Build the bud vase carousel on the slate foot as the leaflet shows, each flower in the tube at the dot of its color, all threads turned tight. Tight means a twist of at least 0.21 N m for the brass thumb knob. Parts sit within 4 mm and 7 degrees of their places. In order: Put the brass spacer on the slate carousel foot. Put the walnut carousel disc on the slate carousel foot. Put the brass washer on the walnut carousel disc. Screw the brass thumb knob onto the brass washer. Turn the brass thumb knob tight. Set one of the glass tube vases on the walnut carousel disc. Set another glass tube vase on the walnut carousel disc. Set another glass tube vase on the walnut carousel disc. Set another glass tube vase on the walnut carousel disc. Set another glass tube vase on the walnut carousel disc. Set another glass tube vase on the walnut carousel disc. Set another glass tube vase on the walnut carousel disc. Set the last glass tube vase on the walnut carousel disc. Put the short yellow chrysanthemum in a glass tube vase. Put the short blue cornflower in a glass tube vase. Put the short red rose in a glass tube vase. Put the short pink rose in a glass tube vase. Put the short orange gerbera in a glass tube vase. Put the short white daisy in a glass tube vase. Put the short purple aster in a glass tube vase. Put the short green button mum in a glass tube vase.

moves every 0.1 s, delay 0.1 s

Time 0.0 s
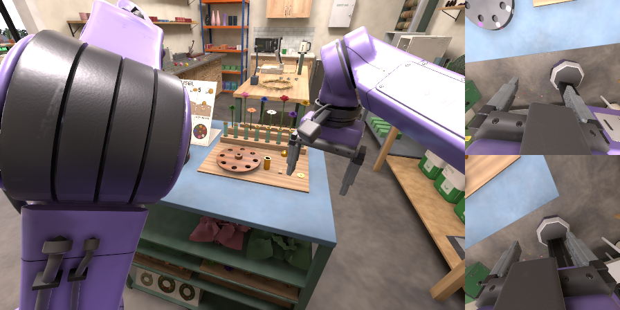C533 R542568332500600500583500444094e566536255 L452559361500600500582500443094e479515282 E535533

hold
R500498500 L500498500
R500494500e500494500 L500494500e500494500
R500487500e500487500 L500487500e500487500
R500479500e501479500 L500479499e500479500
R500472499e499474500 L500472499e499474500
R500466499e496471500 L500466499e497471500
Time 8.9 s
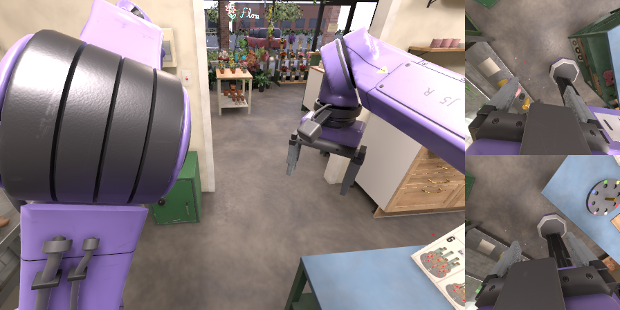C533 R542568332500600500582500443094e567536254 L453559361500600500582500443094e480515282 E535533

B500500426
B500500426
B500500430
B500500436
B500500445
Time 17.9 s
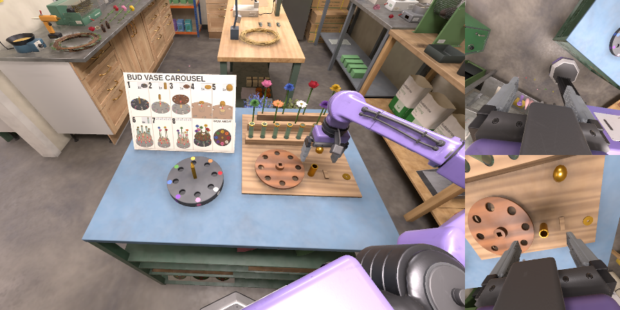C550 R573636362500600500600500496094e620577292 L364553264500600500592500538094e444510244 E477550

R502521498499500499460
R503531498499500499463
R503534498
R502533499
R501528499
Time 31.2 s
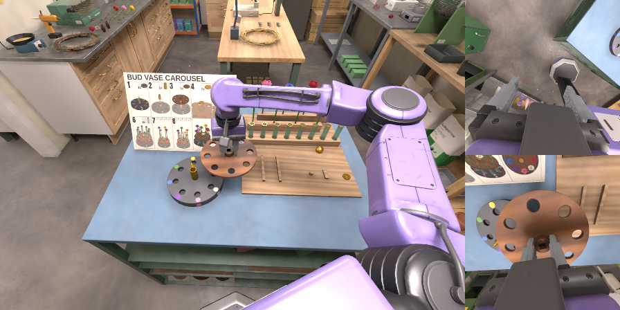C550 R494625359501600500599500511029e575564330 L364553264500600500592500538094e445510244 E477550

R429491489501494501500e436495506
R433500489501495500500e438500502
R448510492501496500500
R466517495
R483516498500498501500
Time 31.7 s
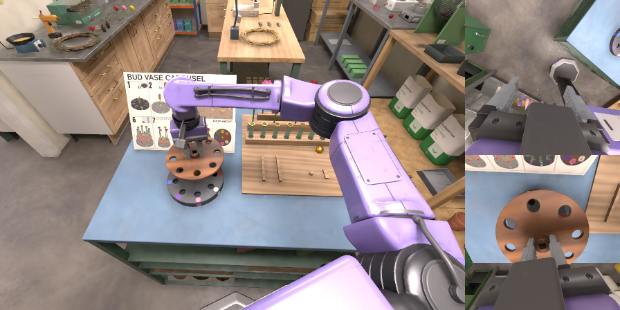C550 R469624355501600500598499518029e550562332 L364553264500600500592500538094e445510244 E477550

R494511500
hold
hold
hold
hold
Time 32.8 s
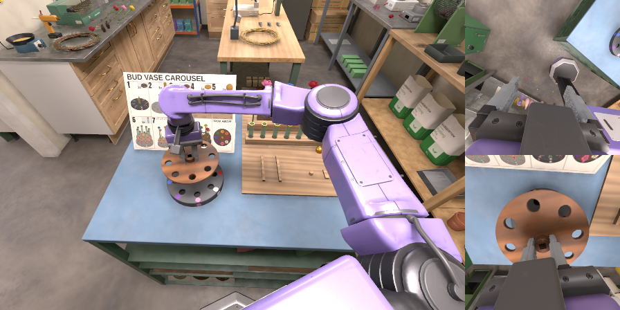C550 R466628355500600500598500519029e546565332 L364553264500600500592500538094e444510244 E477550

R500504499
R501506500
R501507500
R500508500
R500508499
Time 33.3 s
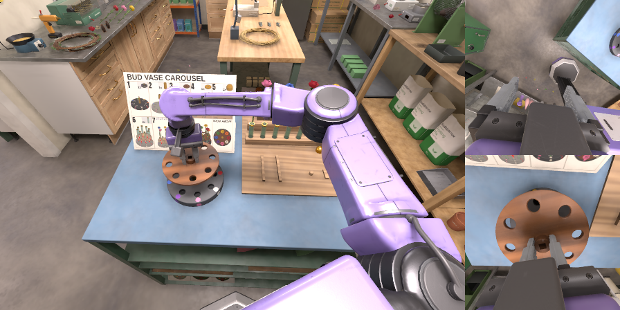C550 R466630355500600500598500519029e546565333 L364553264500600500592500538094e444510244 E477550

R500507499
R500507499
R500507500
R500508500e499507501
R500508500
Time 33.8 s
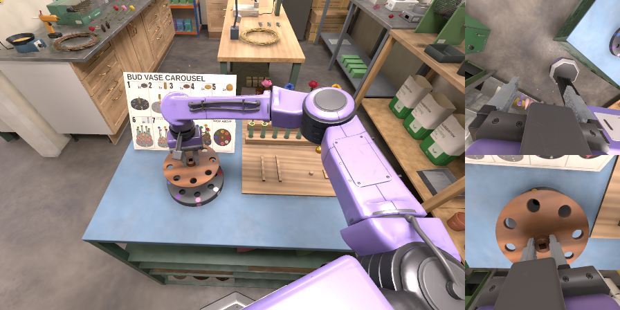C550 R466633354500600500598500519029e546566333 L364553264500600500592500538094e444510244 E477550

R500507500
R500507500
R500507500
R500508499
R500508500
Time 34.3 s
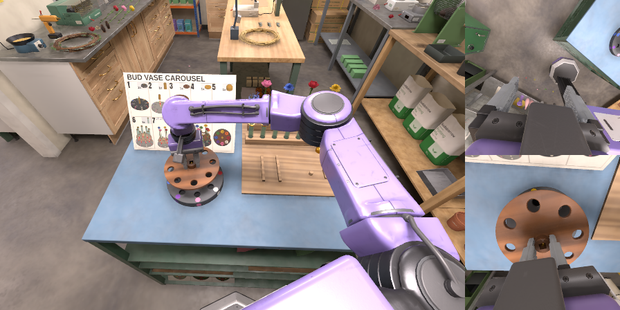C550 R466636355500600500598500519029e546569333 L364553264500600500592500538094e444510244 E477550

R500508499
R500507500
R500507500
hold
hold
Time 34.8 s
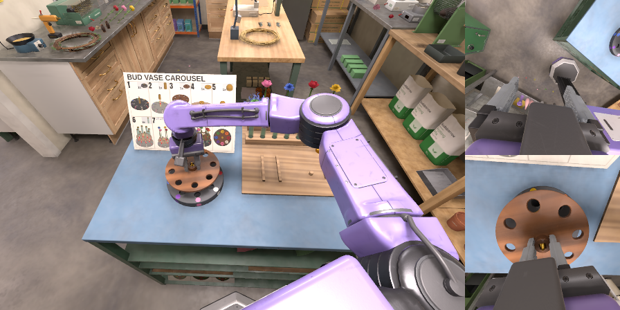C550 R466639354500600500598500519029e546570333 L364553264500600500592500538094e444510244 E477550

hold
hold
R499501499500500500527
hold
R500501500
hold
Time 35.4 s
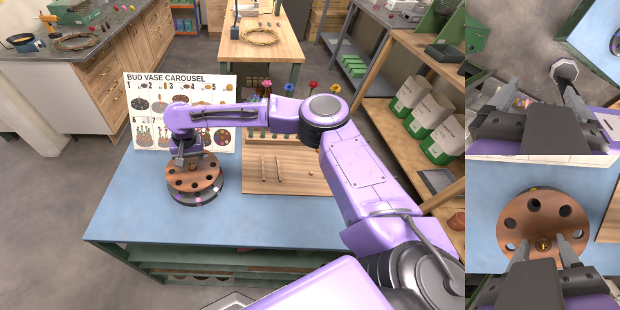C550 R466639354500600500598500519056e545570333 L364553264500600500592500538094e444510244 E477550

R501492500
R501476500e502492500
R511466500500501500488
R530466501500502500500
R551478501500503500500e551487499
R565490502500503500500e562495497
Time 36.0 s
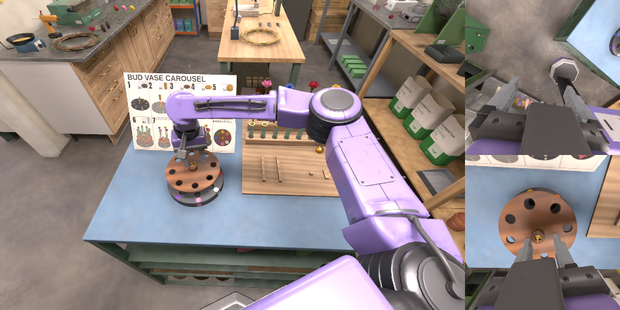C550 R471631355500600501598500518044e550567333 L364553264500600500592500538094e445510244 E477550

R572501502500503500500e568501493
R574508502499503500500e569504488
R574511501499504500500e566507484
R574511501e565510479
R574511501500504499500e564511474
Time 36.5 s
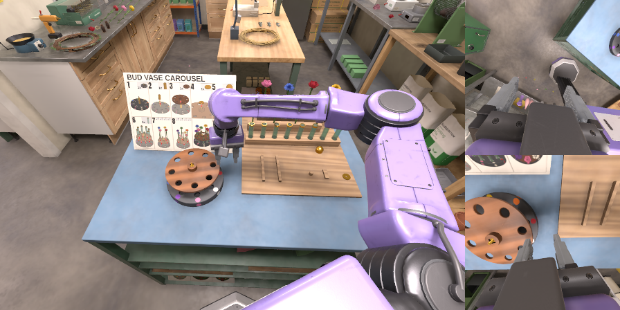C550 R498631356499600500599501513044e575566330 L364553264500600500592500538094e444510244 E477550

R575512501500503499500
R576512501499504499500
R576512502
R575511502499503500500
R574512501500503500500
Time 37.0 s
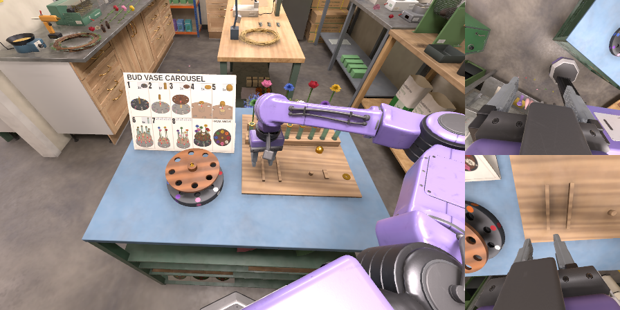C550 R527635357500600500600500509044e598570319 L364553264500600500592500538094e444510244 E477550

R574512501500504500500
R574512501500504499500
R575511502500504499500
R574511502500503499500
R574511502500503499500
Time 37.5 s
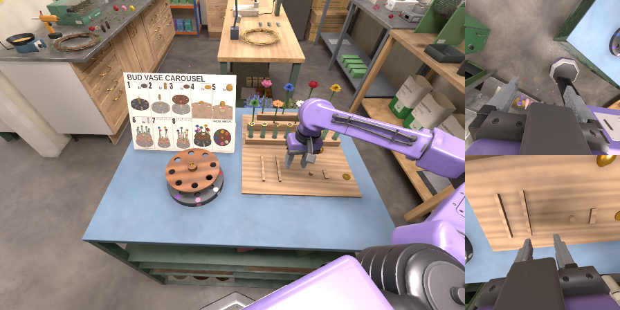C550 R556640357499600500600501504044e615575301 L364553264500600500592500538094e444510244 E477550

R574511501500504499500
R574511501
R574511501500504500500e513506466
R573513502500504500500
R572517502
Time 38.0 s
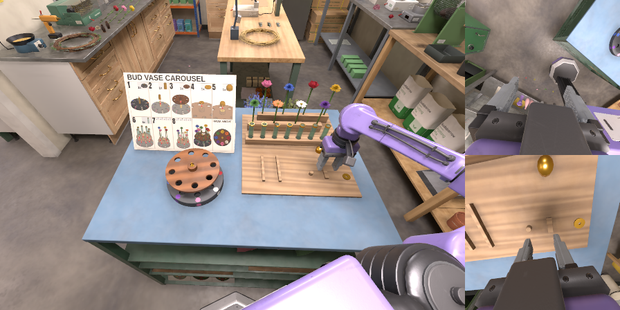C550 R585644358499600500600501500044e623580285 L364553264500600500592500538094e444510244 E477550

R562521501500503499500
R545524501
R527521500
R513514500
R505507500
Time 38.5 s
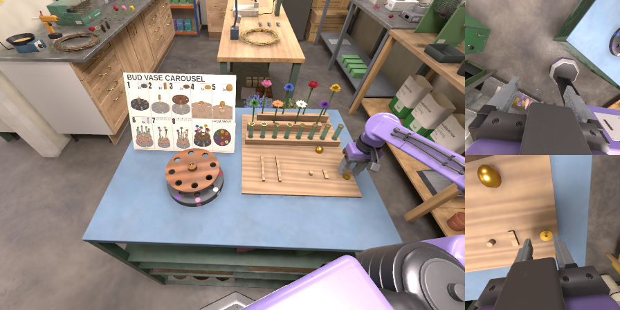C550 R604652359499600500600501496044e625581279 L364553264500600500592500538094e444510244 E477550

R502503500
hold
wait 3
R500501500
R500503499
R501505499
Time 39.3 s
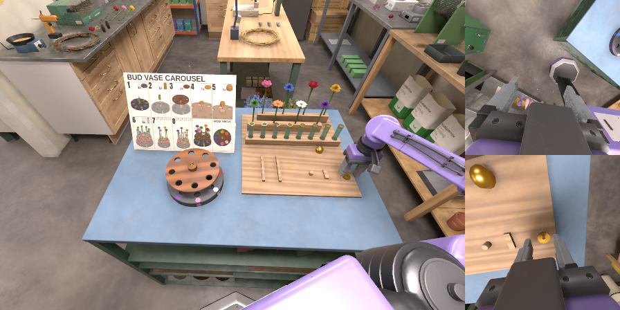C550 R605653359500600500600500496044e625581279 L364553264500600500592500538094e444510244 E477550

R502506499
R502507499
R502507499
R501507499
R501507500
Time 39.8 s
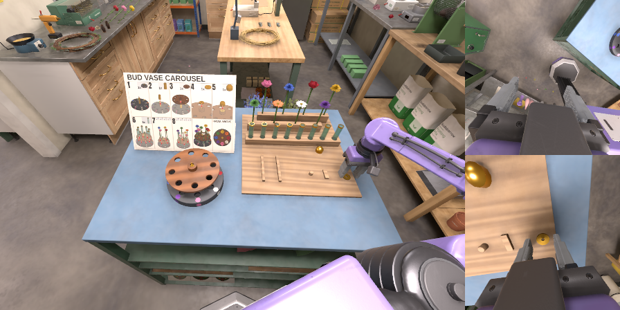C550 R606656358500600500600500496044e625581279 L364553264500600500592500538094e444510244 E477550

R500506500
R500506500
R500505500
R500505500
R500504500500501500500
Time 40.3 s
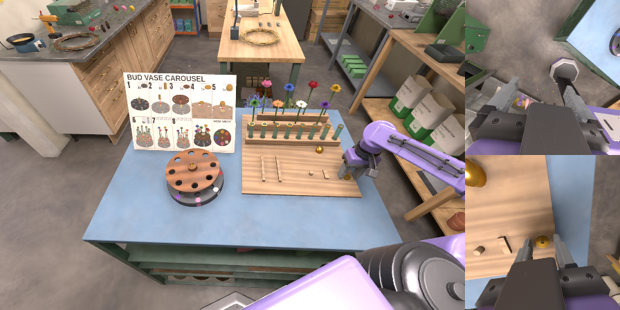C550 R606658358500600500600500496044e625581280 L364553264500600500592500538094e444510244 E477550

R500505500
R500500500500500500500
hold
hold
hold
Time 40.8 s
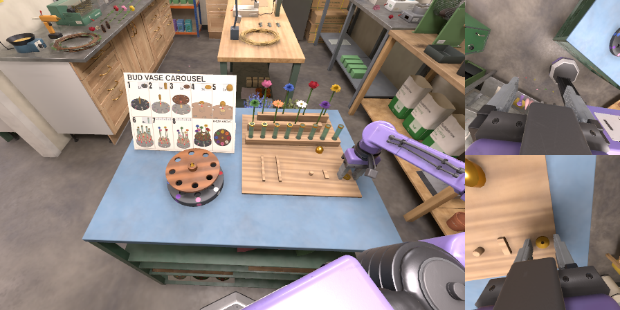C550 R606659358500600500600500496044e625581280 L364553264500600500592500538094e445510244 E477550

hold
hold
R500500500500500500460
R500500500500501500460
R500500499500501500473
hold
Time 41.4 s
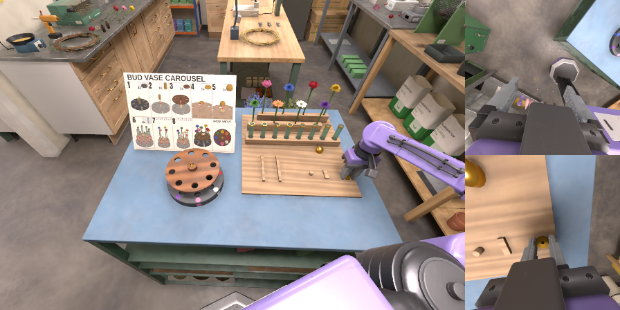C550 R606658358500600500600500496026e625581280 L364553264500600500592500538094e444510244 E477550

hold
R500500500
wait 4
R497484500
R492469500
R477458499
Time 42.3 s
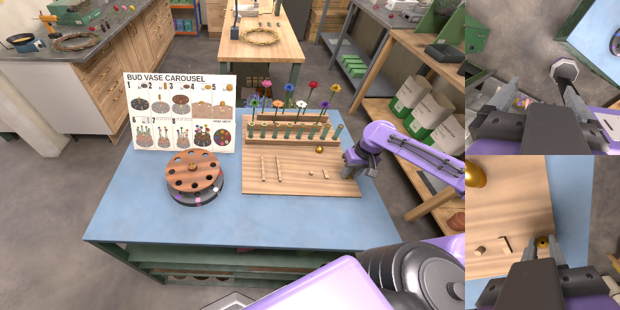C550 R606657358500600500600500495026e625581279 L364553264500600500592500538094e444510244 E477550

R460457498
R445465497499499500500
R435474498
R430482498
R428487498
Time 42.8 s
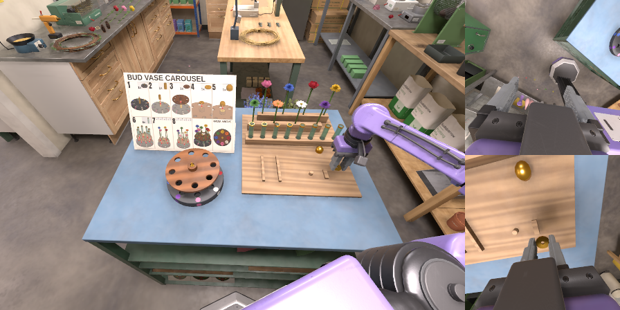C550 R588642358501600500600499496026e624580282 L364553264500600500592500538094e445510244 E477550

R427489497
R427490496500500501500
R426491496
R426491497
R426491497
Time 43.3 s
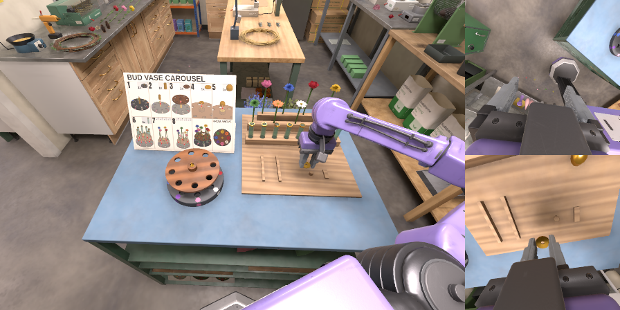C550 R560638357500600500600500496026e619577295 L364553264500600500592500538094e444510244 E477550

R426491497
R427491497
R427490497e456489544
R427490497
R426490497
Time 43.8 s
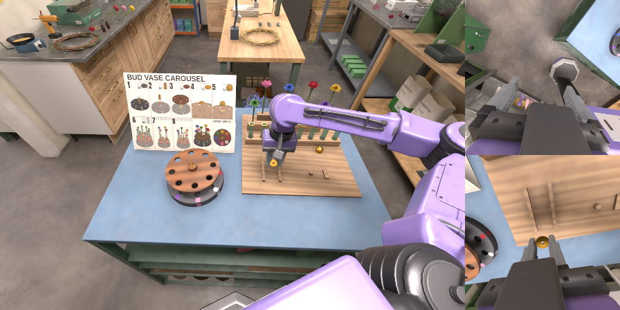C550 R531635356500600500600500496026e605572313 L364553264500600500592500538094e445510244 E477550

R426491497
R426491497e441489532
R427491497e438491528
R426491497e438493523
R426490497e434493519
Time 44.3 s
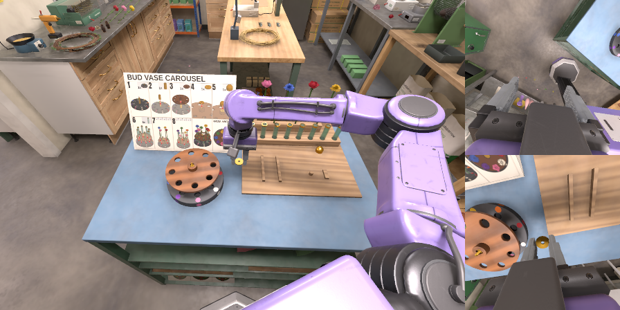C550 R502631355501600500600499496026e583567327 L364553264500600500592500538094e445510244 E477550

R426490497e433494514
R427491498e432495509
R430494498e435498504
R444500498e446501501
R460507499e460506500
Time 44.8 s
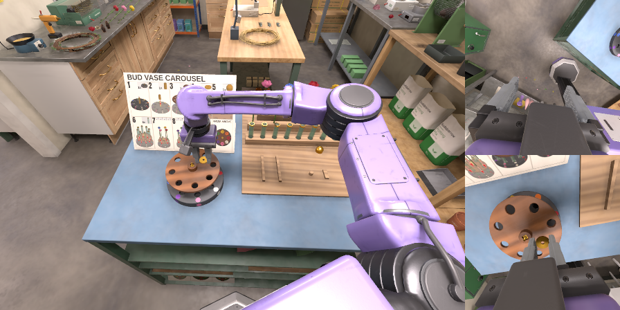C550 R474628354500600500600500496026e557564333 L364553264500600500592500538094e445510244 E477550

R478508500
R490506501
hold
hold
hold
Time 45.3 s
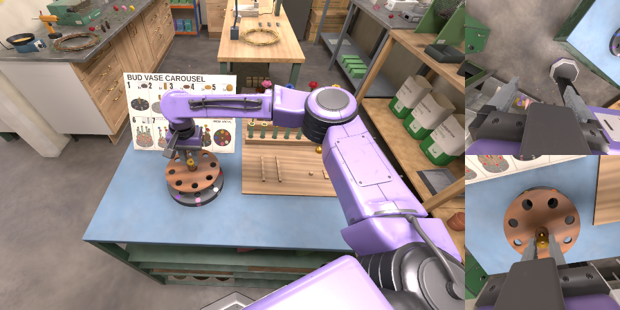C550 R466630354500600500600500496026e547566333 L364553264500600500592500538094e444510244 E477550

hold
hold
R500500500
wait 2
R500501500
R500503501
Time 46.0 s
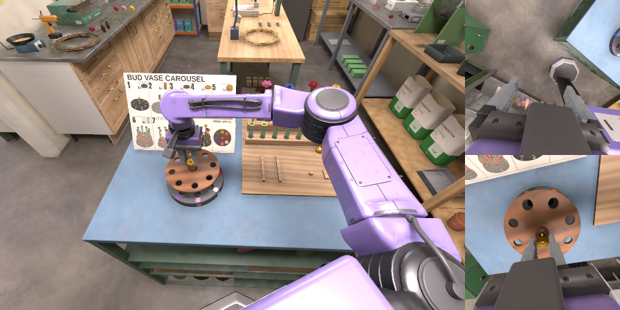C550 R466630354500600500600500496026e547566333 L364553264500600500592500538094e444510244 E477550

R500505502500499499500
R500506503
R500506502
R500506502
R500506501
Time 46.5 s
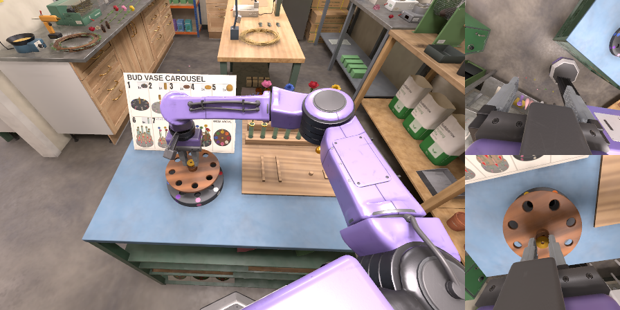C550 R466632355501600500600499497026e546567333 L364553264500600500592500538094e445510244 E477550

R500507500
R500508500
R500507500
R500506500
hold
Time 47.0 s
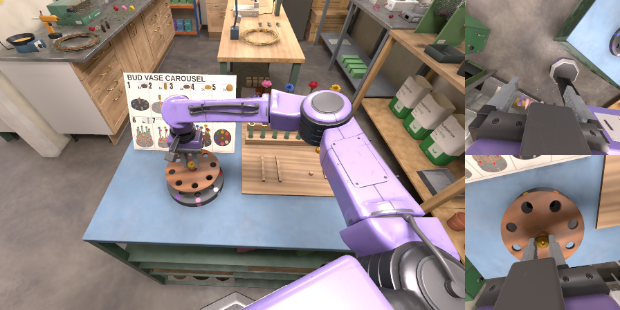C550 R466635355501600500600499497026e545568333 L364553264500600500592500538094e445510244 E477550

hold
hold
R500501500500500500512
hold
hold
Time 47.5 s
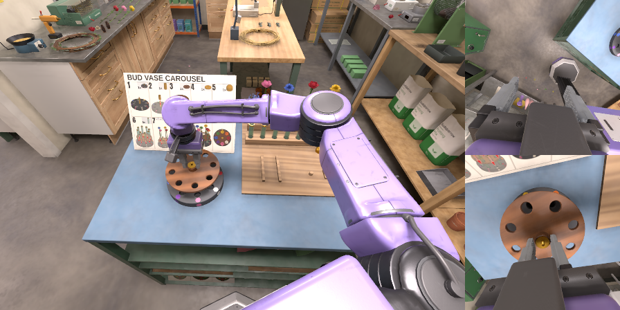C550 R466636355500600500600500497039e545568333 L364553264500600500592500538094e444510244 E477550

hold
R501491500
R503475500e505489499
R513463504501501500510e514483499
R529460509502501500500e530482499
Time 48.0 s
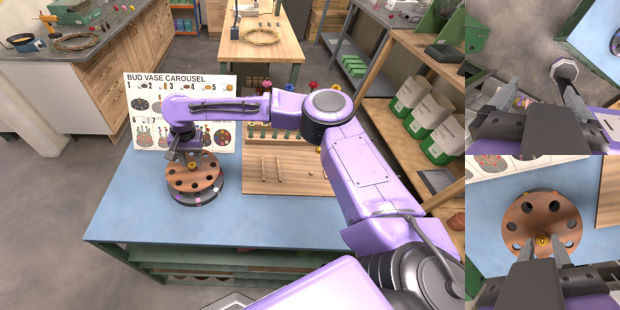C550 R466632355500600500600500497038e546567333 L364553264500600500592500538094e445510244 E477550

R547469514502500500500e543485499
R560482517502500500500e556492497
R568494520502500500500e560500495
R571504521503500499500e561507492
R571508521e560509488
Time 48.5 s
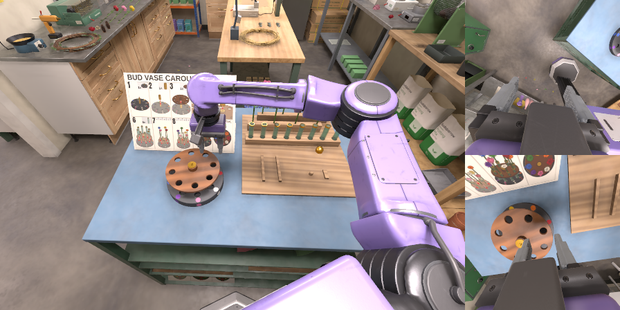C550 R485623361500600504600500496048e562563332 L364553264500600500592500538094e444510244 E477550

R571511520503500499500e558512485
R571512520
R572512520502500499500
R572512521503500499500
R572512521e546514475
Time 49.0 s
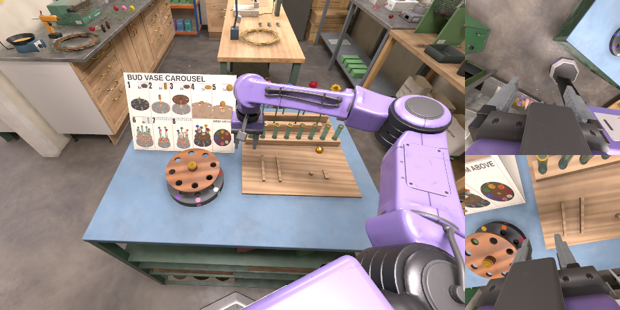C550 R513627369500600507600500496048e585567327 L364553264500600500592500538094e444510244 E477550

R571511520503500500500
R571512520503500500500
R571511520
R571512521503500499500
R571511521
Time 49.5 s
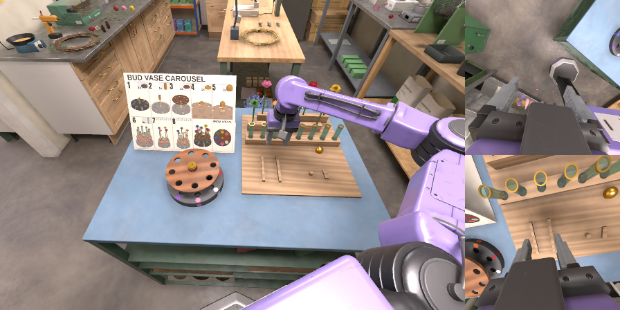C550 R541632377500599511600500497048e602571316 L364553264500600500592500538094e444510244 E477550

R571511521503500499500
R571511521503500500500
R571511520503501500500
R570514520503501500500
R569517520503500499500
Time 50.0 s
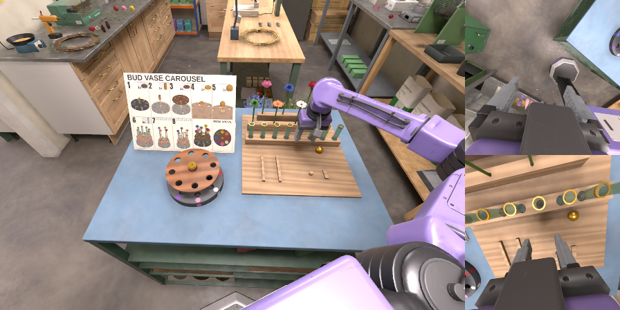C550 R569636386500599514600500496048e611574307 L364553264500600500592500538094e444510244 E477550

R559521517503500499500
R543524512
R526521507
R513514504
hold
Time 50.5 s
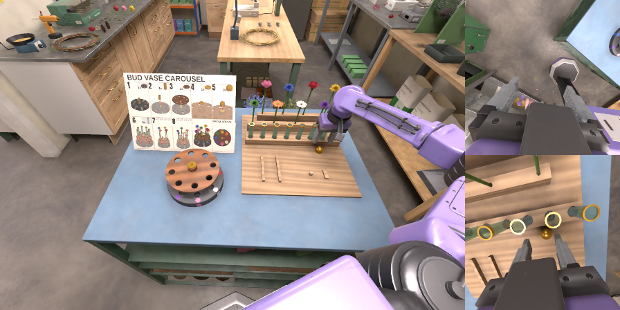C550 R588644391501599516600500496048e613576303 L364553264500600500592500538094e444510244 E477550

hold
R500501500
hold
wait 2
R501513498
R503526497
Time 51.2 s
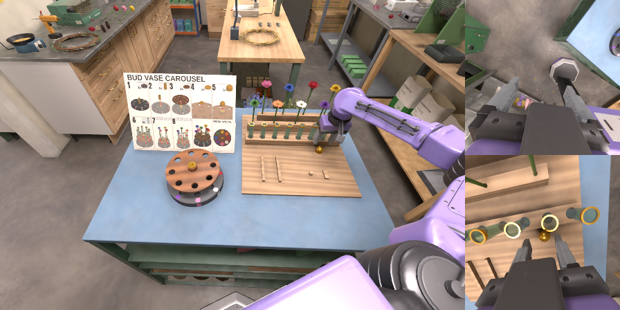C550 R588646391501599517600500496048e613576304 L364553264500600500592500538094e444510244 E477550

R503534496
R502534498e497507502
R501524499501500500500e498506501
R501514499e500505500
hold
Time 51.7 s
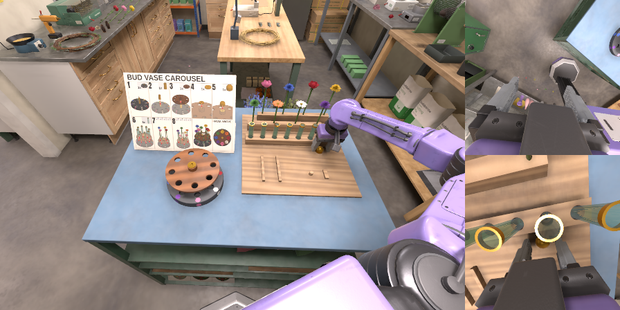C550 R589656390501599517600500496048e613577304 L364553264500600500592500538094e444510244 E477550

R500501499500500500460
R500500500500500500460
R500500500500500500469
hold
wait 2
R493486499500496500500
